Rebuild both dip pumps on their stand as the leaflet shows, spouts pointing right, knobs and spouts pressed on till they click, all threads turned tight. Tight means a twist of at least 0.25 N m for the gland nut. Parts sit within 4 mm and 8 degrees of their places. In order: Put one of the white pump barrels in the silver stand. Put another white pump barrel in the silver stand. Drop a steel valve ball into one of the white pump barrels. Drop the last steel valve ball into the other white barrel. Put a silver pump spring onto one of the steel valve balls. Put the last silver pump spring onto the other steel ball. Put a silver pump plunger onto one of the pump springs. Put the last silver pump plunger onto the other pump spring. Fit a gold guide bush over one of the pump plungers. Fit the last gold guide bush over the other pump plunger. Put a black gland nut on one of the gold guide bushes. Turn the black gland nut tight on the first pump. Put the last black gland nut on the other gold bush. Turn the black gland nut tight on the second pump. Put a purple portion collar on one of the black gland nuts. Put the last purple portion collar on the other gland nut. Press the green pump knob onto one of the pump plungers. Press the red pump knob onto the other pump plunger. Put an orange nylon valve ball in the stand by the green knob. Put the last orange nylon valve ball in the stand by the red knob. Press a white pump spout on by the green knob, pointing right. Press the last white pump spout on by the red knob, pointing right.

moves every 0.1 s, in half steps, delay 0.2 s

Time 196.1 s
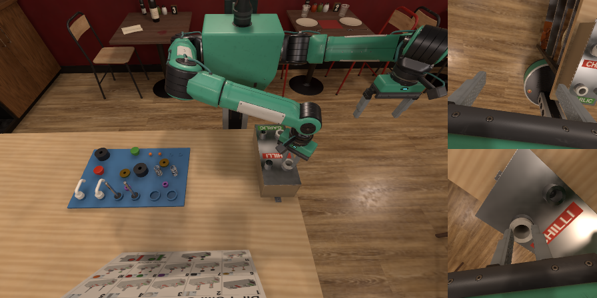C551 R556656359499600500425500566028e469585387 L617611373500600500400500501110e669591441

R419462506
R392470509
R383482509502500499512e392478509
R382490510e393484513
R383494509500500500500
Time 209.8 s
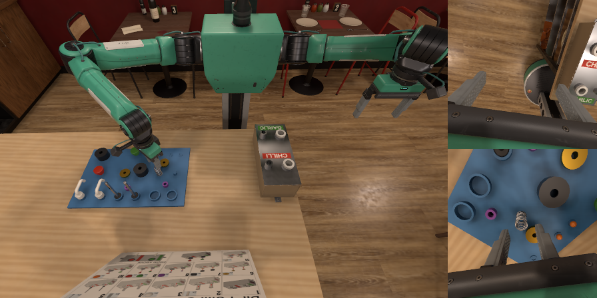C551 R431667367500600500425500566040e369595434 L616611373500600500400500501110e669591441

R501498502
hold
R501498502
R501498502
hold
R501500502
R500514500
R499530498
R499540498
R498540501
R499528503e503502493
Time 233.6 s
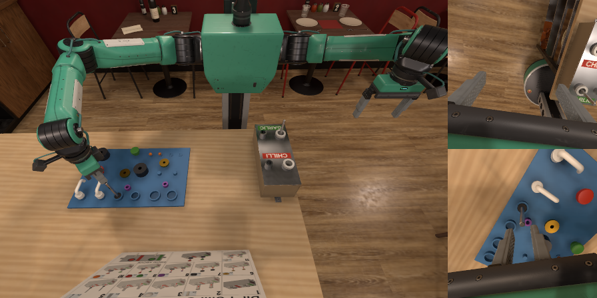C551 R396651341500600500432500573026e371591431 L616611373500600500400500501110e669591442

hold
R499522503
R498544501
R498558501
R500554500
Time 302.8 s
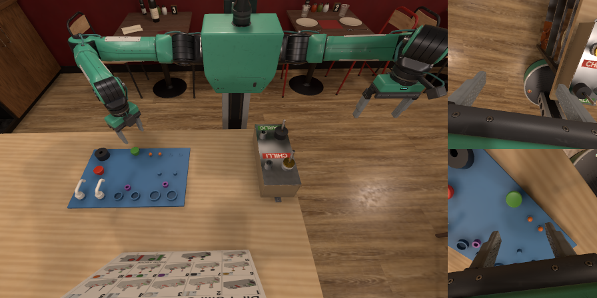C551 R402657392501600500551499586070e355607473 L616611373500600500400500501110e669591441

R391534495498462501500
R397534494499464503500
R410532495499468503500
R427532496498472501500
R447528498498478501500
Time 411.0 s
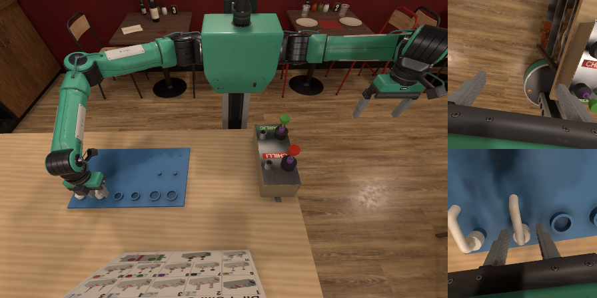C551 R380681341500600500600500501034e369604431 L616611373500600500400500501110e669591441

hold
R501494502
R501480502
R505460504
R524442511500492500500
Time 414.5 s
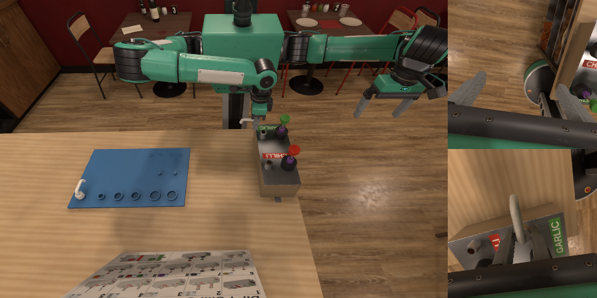C551 R532643394499600500505500600024e441575390 L617611373500600500400500501110e669591441

R524514511499492498500
R509510506499496498500
hold
hold
hold
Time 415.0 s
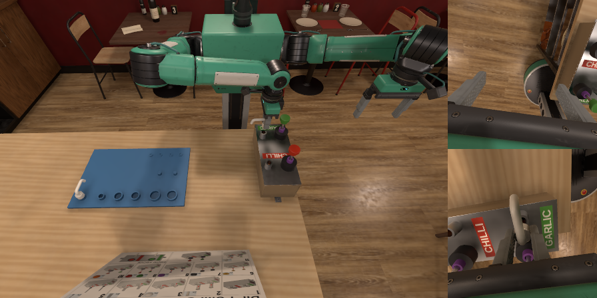C551 R539646396500600500498500600024e448577389 L616611373500600500400500501110e669591441

hold
R497498502
R494498501
hold
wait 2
R499514503
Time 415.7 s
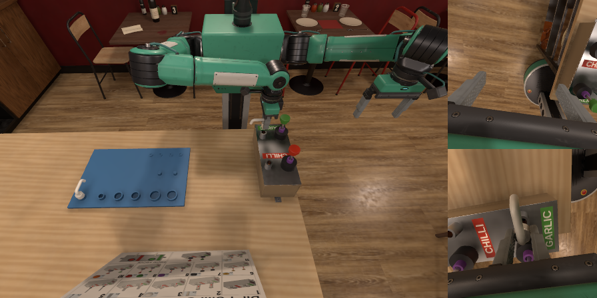C551 R538646396500600500498500600024e447577389 L616611373500600500400500501110e669591441

R499526503
R499530503
R499526503
R499526503
R497526502
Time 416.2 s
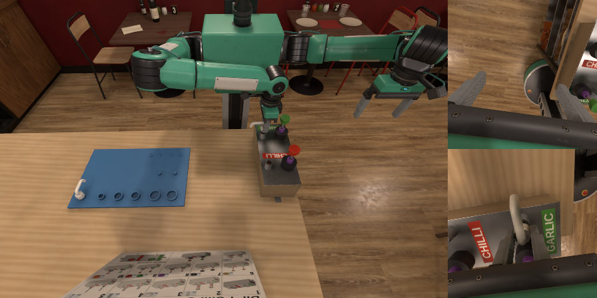C551 R539651396500600500498500600024e448580387 L617611372500600500400500501110e669591441

R497526502
R497528502
R497530502
hold
hold
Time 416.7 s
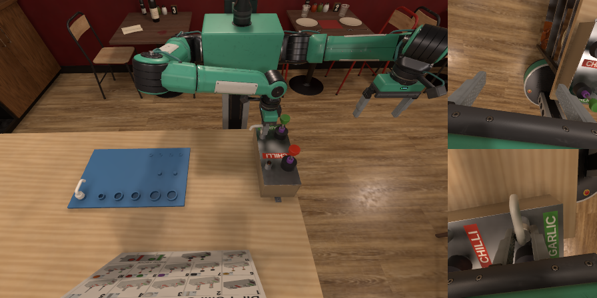C551 R539654396500600499498501600024e448581387 L616611373500600500400500501110e669591441

hold
R497516502
R497506502e503498501
R497498502
R497494502
R497492502
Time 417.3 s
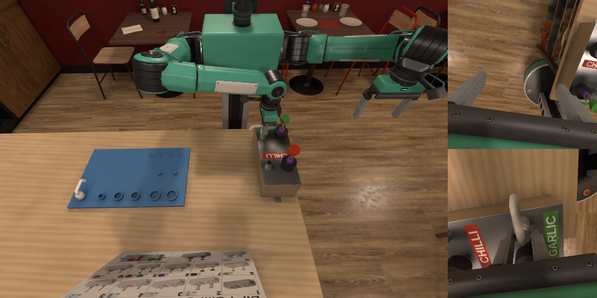C551 R539654396500600500498500600024e448580387 L617611372500600500400500501110e669591441

hold
hold
R497492502500500500514
hold
hold
R499498503
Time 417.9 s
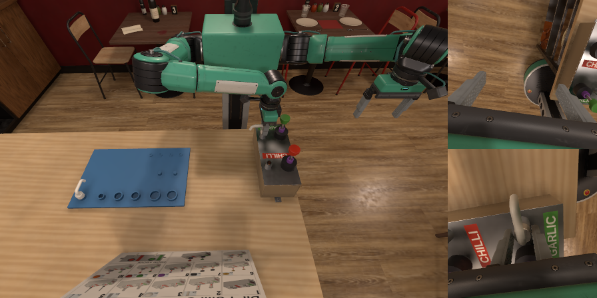C551 R538653396500600499498501600038e448580387 L616611373500600500400500501110e669591441

R499496503
R499482503
R497462502
R486436500500504500500
R471422495500510500500
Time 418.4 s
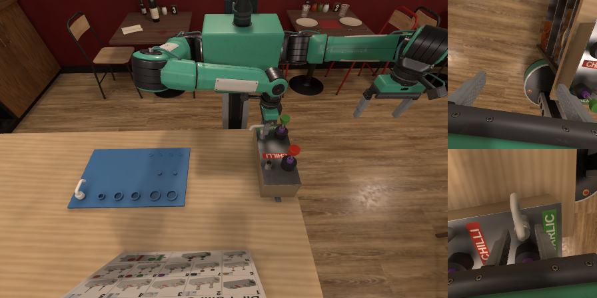C551 R538650396500600500498500600038e448578388 L617611372500600500400500501110e669591441

R440434483500518500500
R410460474500524500500
R392480466501526502500e398494526
R387490467501528502500e396500530
R388496469500528500500e398508533
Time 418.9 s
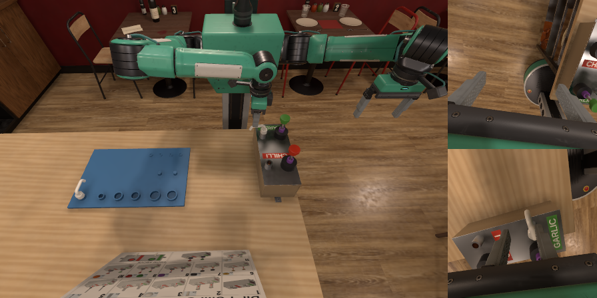C551 R521636391500600500515500599038e429572394 L616611373500600500400500501110e669591441

R391500469500526500504e400514537
R391502469500526500500e408518541
R390504467500528500500e410520545
R389506466498528501500e417520548
R389508466499526503500
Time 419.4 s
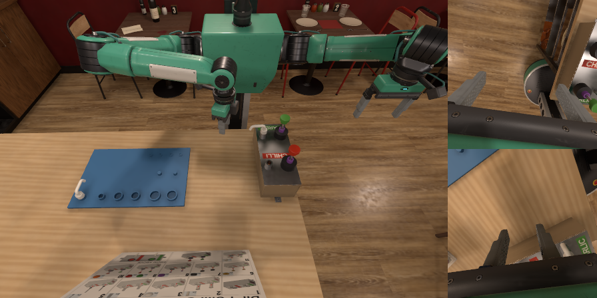C551 R493637382501600500539500592042e403576404 L617611373499600500400499501110e669591442

R390510467501526502500
R391510469500526500500
R390512467500528500500
R390514467498526501500e445524551
R392514466498526501500e451522550
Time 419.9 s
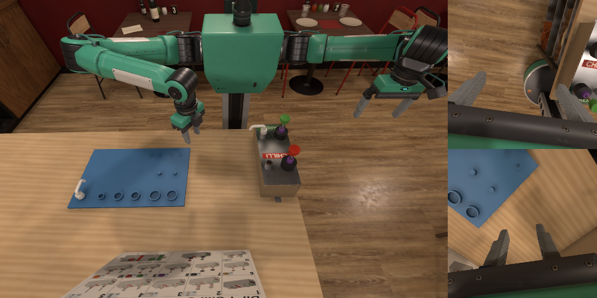C551 R464640373500600500560499580042e383583418 L616611373500600500400500501110e669591441

R392512466498526501500e459520547
R392514466500528500500
R393516468500528500500
R393518468501528502500
R392518466499526503500
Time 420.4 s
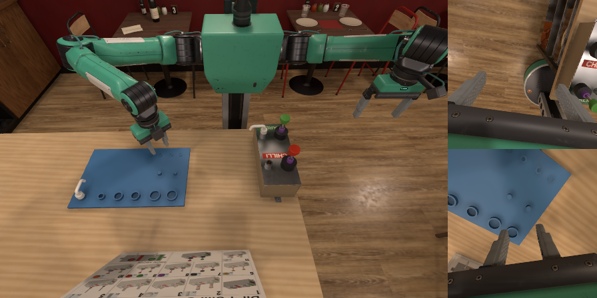C551 R436644364501600500577499563042e371590431 L616611373500600500400500501110e669591441

R394518467498526501500
R393520468498526501500e484514524
R393520468500526500500e489512516
R394520467498528501500e494510509
R394522467498528501500e496510505
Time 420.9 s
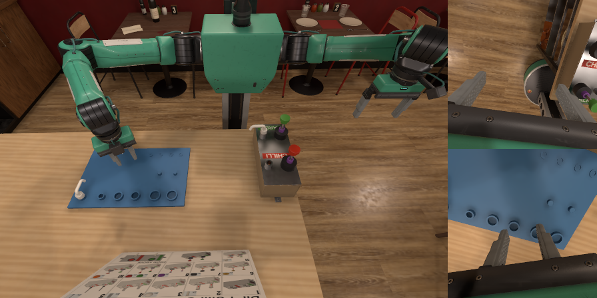C551 R408649356500600501590499543042e366595439 L616611373500600500400500501110e669591441

R394522467498526501500
R397524468500526500500
R397528468498526501500
R403530469498526501500
R411530471498524501500
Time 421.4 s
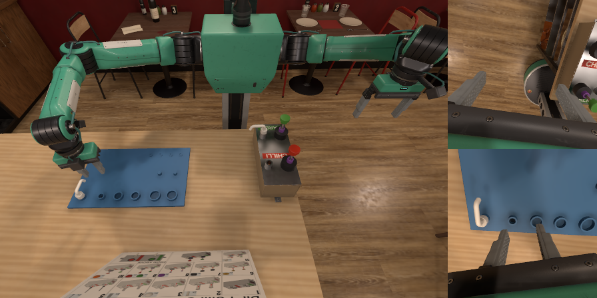C551 R380656347501600501598499520042e365598439 L616611373500600500400500501110e669591441

R429528476498520501500
R445526480498516501500
R464524487498512501500
R480518494498508501500
R493510500
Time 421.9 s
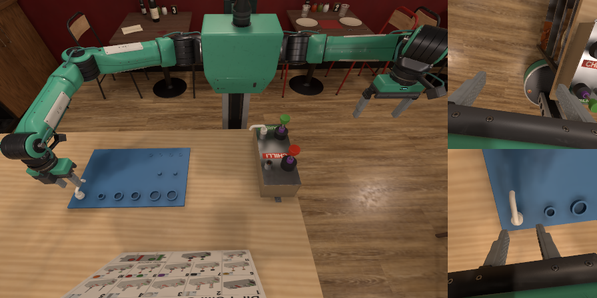C551 R362664341501600500600499503042e367601434 L616611372500600500400500501110e669591441

hold
hold
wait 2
R503496501
R504496500
hold
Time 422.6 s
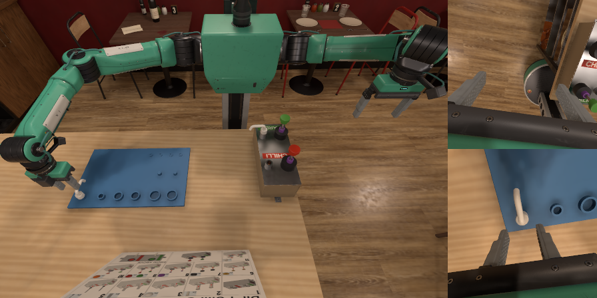C551 R361666341500600500600500501042e368602434 L616611373500600500400500501110e669591441

hold
hold
R499516503e505498492
R498534504
R498546504
R499550503
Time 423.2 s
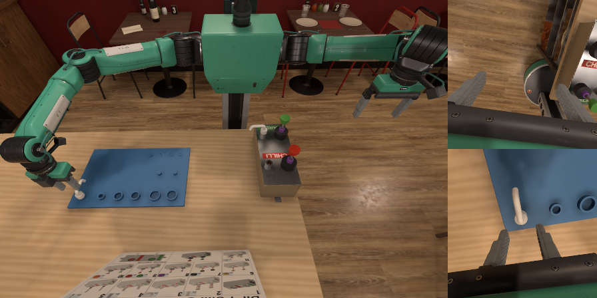C551 R361668341500600500600500501042e368602433 L616611373500600500400500501110e669591441

R501550502500500500500
R501544502
R501528502
R501512502
hold
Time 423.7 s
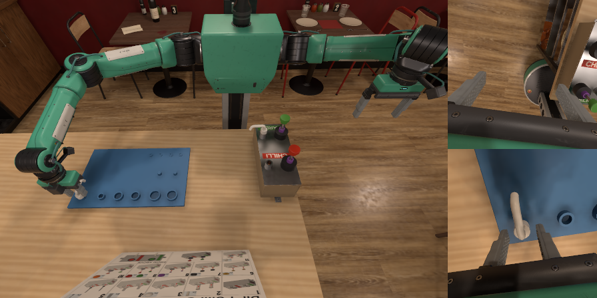C551 R361681341500600500600500501042e368606432 L616611372500600500400500501110e669591441

R502498503
R502498503500500500460
R501498502500500500460
R501498502500500500460
R501496502500500500475
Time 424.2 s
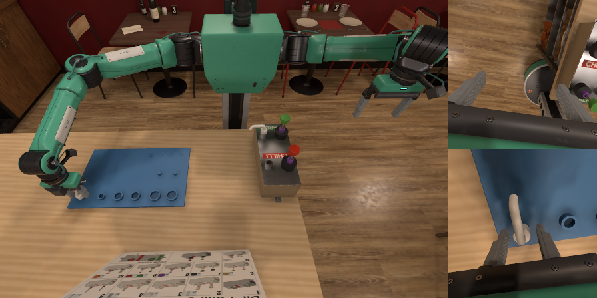C551 R361682341500600500600500501025e368606432 L616611373500600500400500501110e669591441

R501494502
R501480502
R505462504500498500500
R525440506500492500500
R550432509500486500500
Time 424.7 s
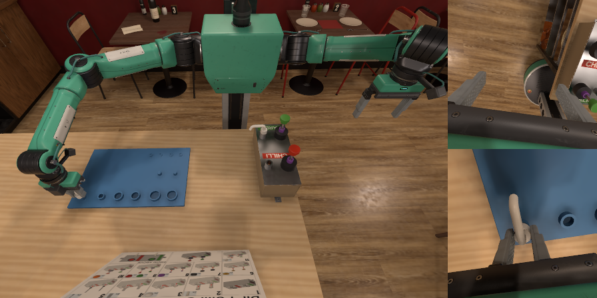C551 R361678341500600500600500502024e368605432 L616611372500600500400500501110e669591441

R577438511500478500500
R597452512500474500500e503474501
R610462514500472500500e506478494
R613468514500472500500e509484487
R611472515502472499500e513486480
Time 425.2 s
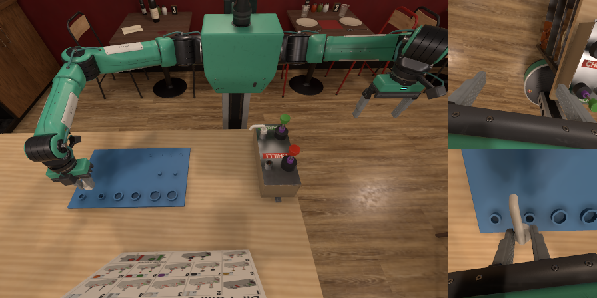C551 R381664343500600499598501521024e367599435 L616611373500600500400500501110e669591441

R610472514502472499500
R611474515502472499500
R613474514500472500500
R613474514500472500500
R613476514500472500500e531480459
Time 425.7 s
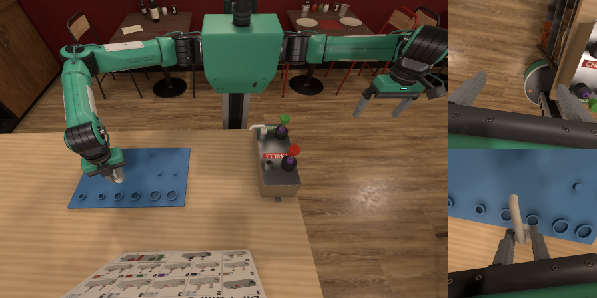C551 R410658346499600500589501545024e371596430 L616611373500600500400500501110e669591441

R613478514502472499500e536478456
R613478514502472499500e540480454
R613480514500472500500e545482451
R613480514499472498500e547482451
R613480514499472498500e552480451
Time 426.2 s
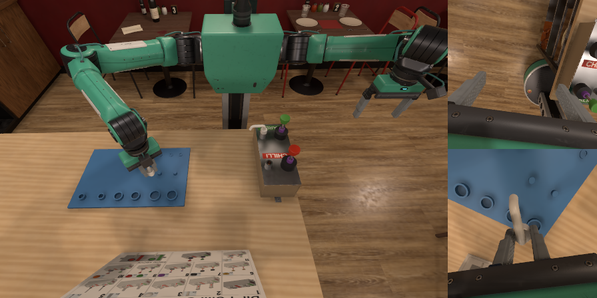C551 R440652349499600500575500566024e380590419 L616611372500600500400500501110e669591441

R611480515500472500500
R613482514500470500500
R613484514502472499500
R613484514501472497500
R611484515499472498500e576484452
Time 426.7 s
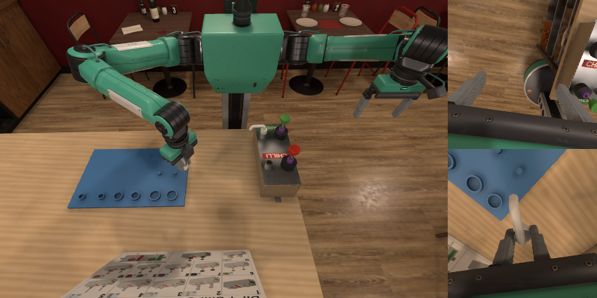C551 R470647352499600500556500583024e395586406 L616611373500600500400500501110e669591441

R611484515500472500500e580486455
R610484514500472500500e588486456
R613488514500472500500
R613488514499472498500
R611490515499472498500
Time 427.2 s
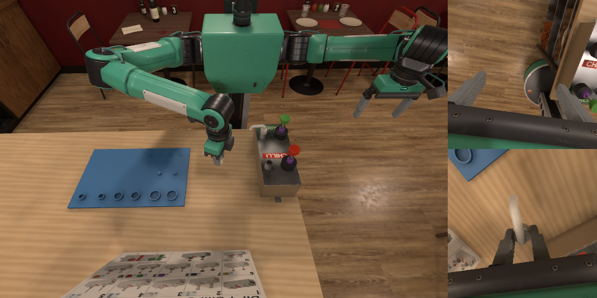C551 R500644355499600500533500594024e417582394 L617611373500600500400500501110e669591442

R610492514499472498500
R606496514499472498500
R598500514499474498500
R581502513500480500500
R565506509500484500500e566504492
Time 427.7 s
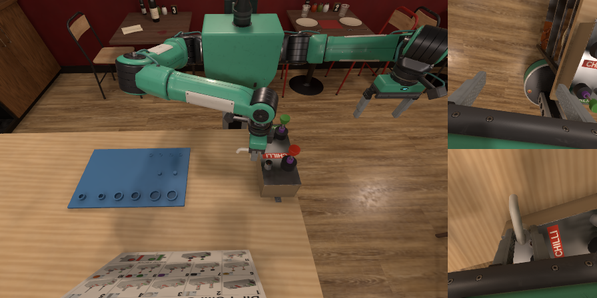C551 R528643358500600500508500600024e441583387 L617611373500600500400500501110e669591441

R542512507499488498500
R524514504499492498500
R509508504
hold
hold
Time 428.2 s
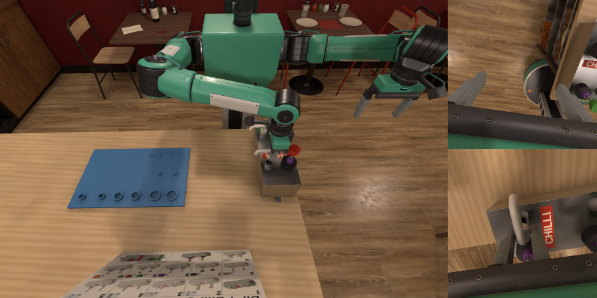C551 R539646359500600500499500600024e451584386 L616611373500600500400500501110e669591441

R497498502
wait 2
R495500503
R492500503
hold
R497498502500498500500
hold
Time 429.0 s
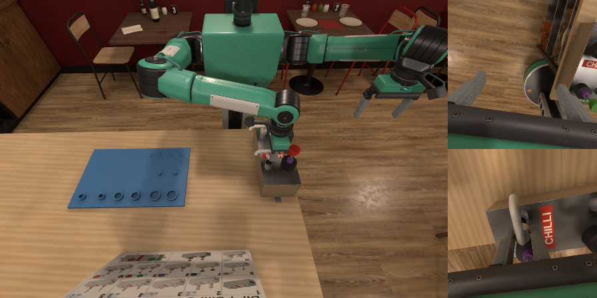C551 R539646359500600500499500600024e450584386 L617611373500600500400500501110e669591441

hold
R499512503
R499526503
R499530503
R499526503
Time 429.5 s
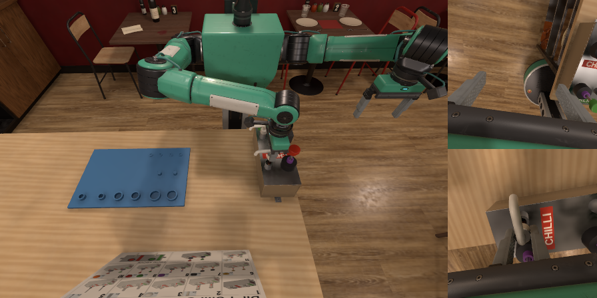C551 R539648359500600500498500600024e450585386 L617611373500600500400500501110e669591441

R499526503
R497526502
R497526502
R497528502
hold
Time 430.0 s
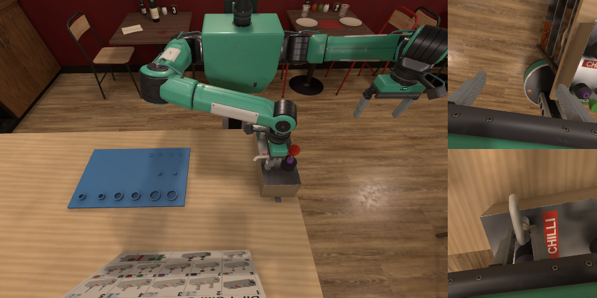C551 R539654359500600500498500600024e450588385 L616611373500600500400500501110e669591441

R499528503
hold
hold
R499516503
R498506504
R498498504
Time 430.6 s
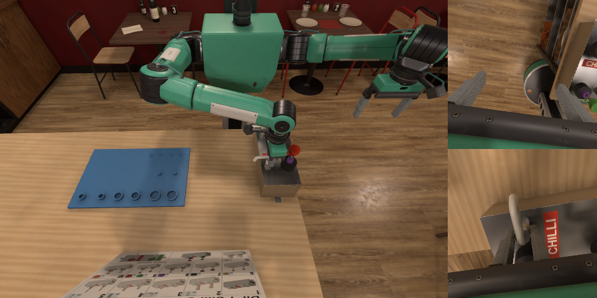C551 R539654359500600499498501600024e451589385 L616611373500600500400500501110e669591441

R499494503
R499492503
hold
hold
R499492503500500500514
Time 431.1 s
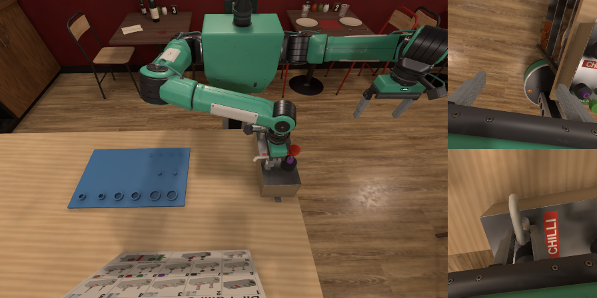C551 R539654359500600500498500600024e450589385 L616611372500600500400500501110e669591441

hold
hold
hold
R497498502
R497486502
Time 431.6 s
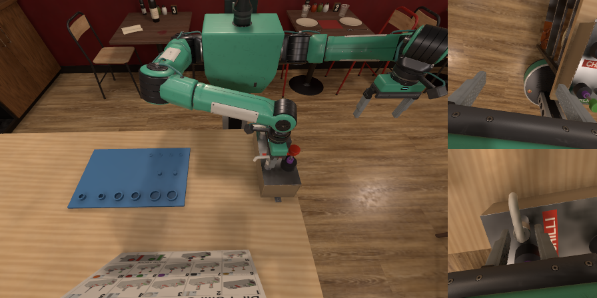C551 R539654359500600500498500600038e451588385 L617611373500600500400500501110e669591441

R497470502
R498448504
R498430504
R498414501
R498408501500500500540
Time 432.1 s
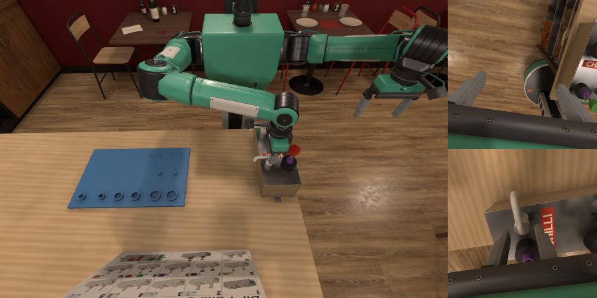C551 R539644359500600500498500600038e450584386 L617611373500600500400500501110e669591441

R498410504500500500540e510456515
R498418504500500500540
R498438504500500500539
R497460502
R498480501
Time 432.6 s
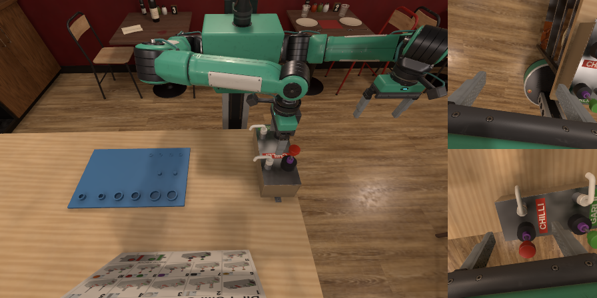C551 R539623359500600500498500600109e451573390 L617611373500600500400500501110e669591441

hold
hold
hold
hold
hold
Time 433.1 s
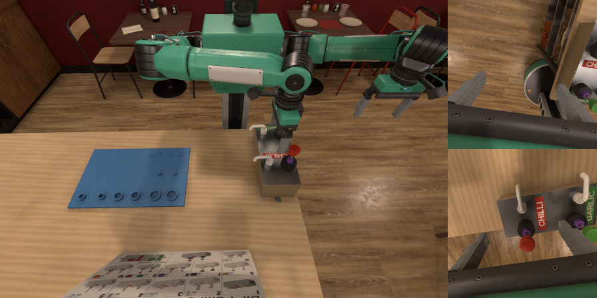C551 R539621359500600500498500600110e452572390 L617611373500600500400500501110e669591441

hold
hold
hold
hold
hold
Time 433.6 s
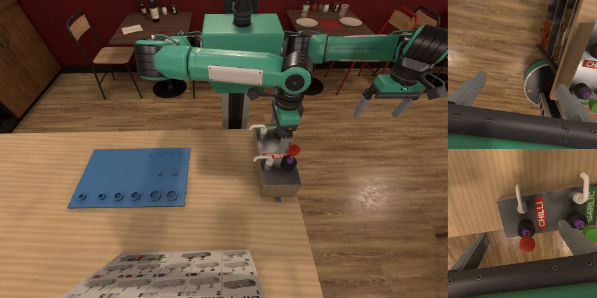C551 R539621359500600500498500600110e452572390 L617611373500600500400500501110e669591441

done
